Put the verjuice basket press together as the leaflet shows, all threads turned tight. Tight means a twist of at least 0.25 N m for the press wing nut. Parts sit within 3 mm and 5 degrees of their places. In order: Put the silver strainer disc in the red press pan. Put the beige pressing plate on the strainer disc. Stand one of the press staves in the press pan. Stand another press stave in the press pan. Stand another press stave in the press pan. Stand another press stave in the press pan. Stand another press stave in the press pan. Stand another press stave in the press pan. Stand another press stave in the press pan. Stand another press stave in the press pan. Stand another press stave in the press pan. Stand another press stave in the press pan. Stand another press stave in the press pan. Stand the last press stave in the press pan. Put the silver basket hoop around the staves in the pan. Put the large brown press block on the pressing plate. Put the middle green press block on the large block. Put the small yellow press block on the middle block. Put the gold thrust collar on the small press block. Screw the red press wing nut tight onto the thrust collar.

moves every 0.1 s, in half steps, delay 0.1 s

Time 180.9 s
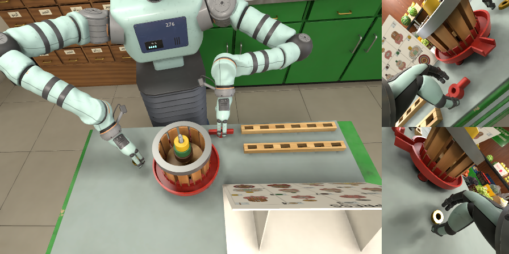C553 R439662341500600500569500428046t513510604i520569605m506569606e366576381 L513656365500600500502500600048t513491605i521431606m506430606e582619419

R499516502498498499500
hold
hold
hold
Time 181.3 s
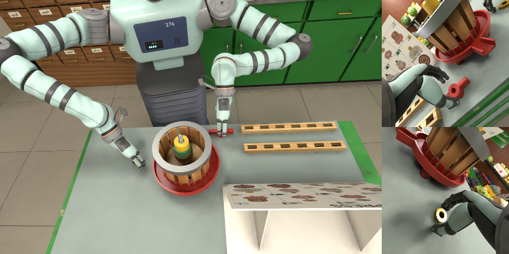C553 R439665341500600499569499428046t513510604i520569605m506568605e365579380 L513656366500600500502500600048t513491605i521431606m506430606e582619419

hold
R500498503t500505500i500495500m500495500
R500494503
Ri500495500m500495500
Rt500504500i500495500m500495500
Rt500504500i500495500m500495500
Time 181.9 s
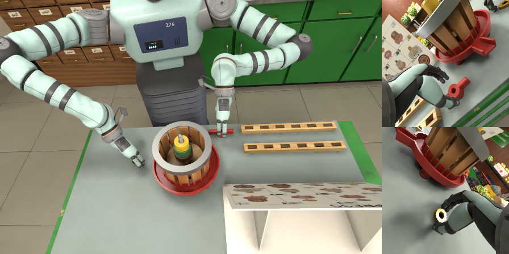C553 R439664340500600500569500428037t513514604i520564605m506564605e366579380 L513656365500600500502500600048t513491605i521431606m506430606e582619419

Rt500504500i500495500m500495500
Rt500504500i500495500m500495500
Rt500504500i500495500m500495500
Rt500499500i500497500m500495500
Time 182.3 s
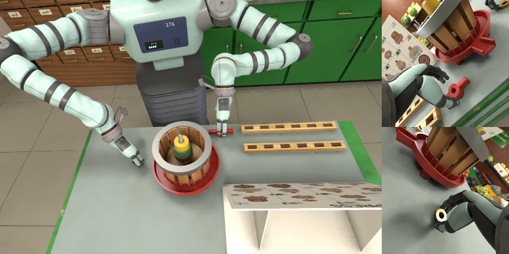C553 R439664341500600500569500428028t513518605i520558605m505558605e365578380 L513656365500600500502500600048t513491605i521431606m506430606e582619419

Rt500503499m500499499
Rt500509498i499497499m500497498
R499494502t501516497i499495499m500496498
R499482502t501515497i499495498m500495498
R500462503500502500500i499493498m499494498
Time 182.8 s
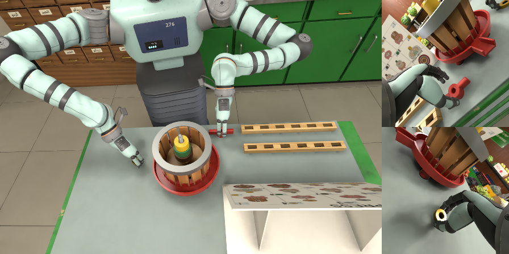C553 R439664340500600500569500428025t513519604i520557606m506557605e365578380 L513656365500600500502500600048t513491605i521431606m506430606e582619419

R505430504500504500500i499492498m499493498
R510402500500508500500t501512497i499493498m500494498
R522388497500510500500t501513497i499492498m500494498e518430522
R535384494500512500500
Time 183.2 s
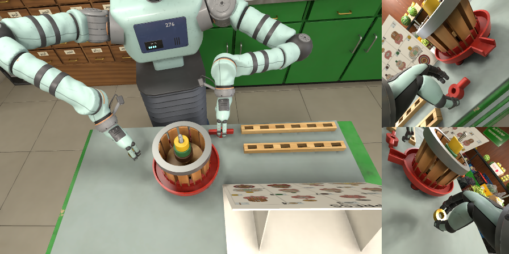C553 R440647340500600500566500425024t513520604i520557605m505556605e365569384 L513656365500600500502500600048t513491605i521431606m506430606e582619419

R553390491500514500500t501514497
R571400487502514501500
R586414484500514500500
R596424484500512500500
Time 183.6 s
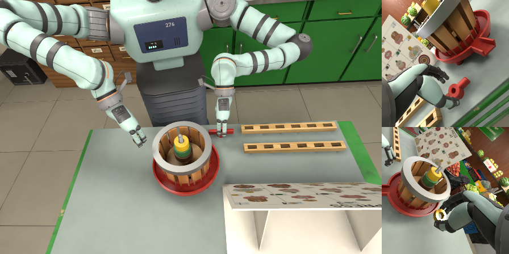C553 R453624337500600500558500419024t513520604i520557605m505556605e374556386 L513656365500600500502500600048t513491605i521431606m506430606e582619419

R600430483500512500500
R599436484498512499500
R585460486497510500500
R567486489497508500500
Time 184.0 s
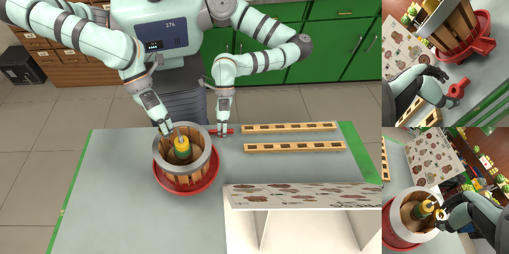C553 R475611334500600501551501414024t513520604i520557605m505556605e394550383 L513656365500600500502500600048t513491605i521431606m506430606e582619419

R538506494
R510518497
R497512500
Rt500512498i499494499m500495499
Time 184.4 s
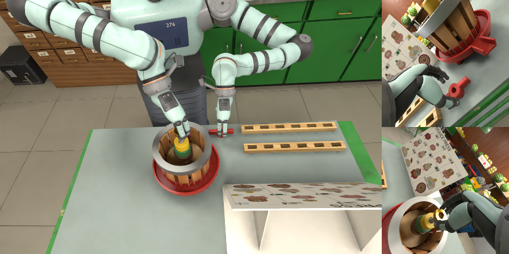C553 R483613332499600500548501412024t513520604i520557605m505556605e404551381 L513656365500600500502500600048t513491605i521431606m506430606e582619419

R496498502t500509498i499495499m500496499
hold
hold
R498498503
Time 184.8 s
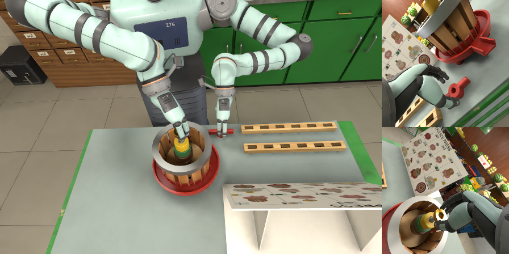C553 R483613332499600500548500412025t513520605i520557605m505556605e404551381 L513656365500600500502500600048t513491605i521431606m506430606e582619419

Re504498501
hold
hold
hold
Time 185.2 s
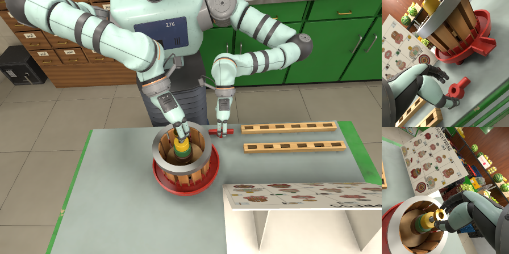C553 R483613332500600500548500412025t513520605i520557605m505556605e405550381 L513656365500600500502500600048t513491605i521431606m506430606e582619419

R499502502500500497500
R496508502
R496514502
R498516503
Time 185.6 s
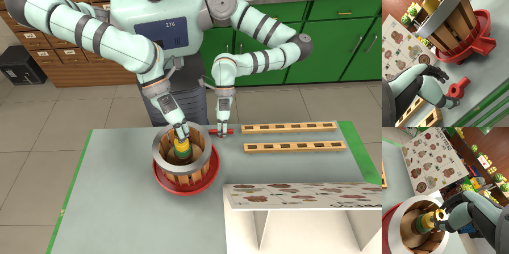C553 R482615332501600500548500412025t513520604i520557605m505556605e404551381 L513656365500600500502500600048t513491605i521431606m506430606e582619419

R498518503
R498518503
R499518502
R499518502
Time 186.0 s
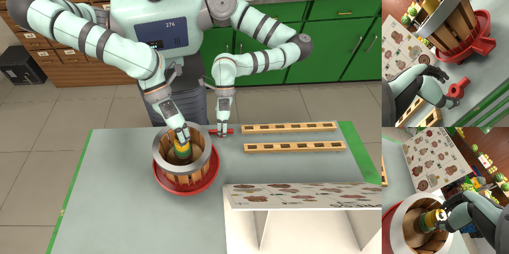C553 R483620332501600500548500412025t513520604i520557605m505556605e405553379 L513656365500600500502500600048t513491605i521431606m506430606e582619419

R498510503
hold
hold
hold
Rt500505499i500497499m500498499 L499508502
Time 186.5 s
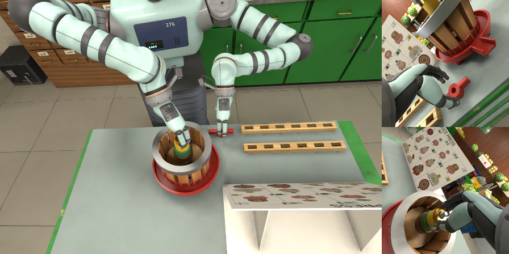C553 R483621332501600500548500412025t513520604i520557605m505556605e405553379 L513656365500600500502500600048t513491605i521431606m506430606e582619419

Rt501500500i500500501m500499500 L499520502t500496500i499503500m500504500
Rt500499500i500501500m500501500 L499524502t500494500i499505500m500506500
R499496502t500498500i500502500m500502500 L499522502
Rt500498500i500502499m500503500 L499512502t500495500i500505500m500506500
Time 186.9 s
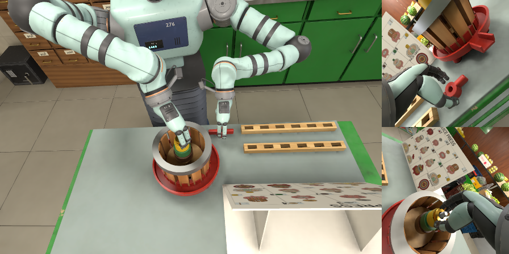C553 R483621332501600500548500412027t513518605i520558606m505557605e405553379 L513660365500600500502500600043t513488605i520433606m506433606e582621420

R498494503t500497500i500503500m500503500 Lt500496500i500505500m500506500
R498482503t500492500i500509500m500509500 Lt500496500i500505500m500506500
R495466503t500494500 Lt500495500i500506500m500506500
R479448507t500496500 Li500506500m500506500
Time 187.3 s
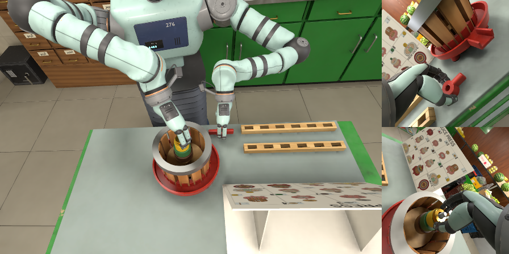C553 R483620332501600500548500412034t513515605i520562606m505561605e405553379 L513662365500600500502500600031t513483605i520439606m506440606e582623420

R457442512 Lt500499499i500501499m500502499
R425468520 Lt500493498i500503499m500504498
R398500526 Lt501486496i499505498m500506497
R386518528 Lt501481496i499508499m499508497
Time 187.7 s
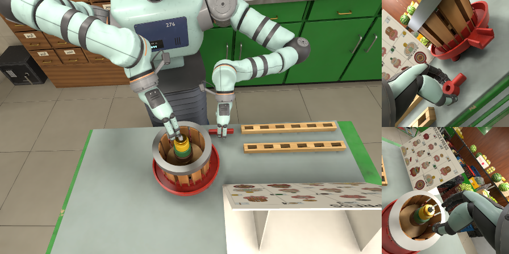C553 R474611334501600500548499412044t513511605i520568605m505567605e395548384 L514662365500600500502500600029t513483605i520441605m506442606e582622420

R386526528e406508532 Lt501483496i499508498
R390530530 Lt500488498i499505499m500506498
R398526529 L499494502t500489498i499506499m500506498
R419520522 L499480502
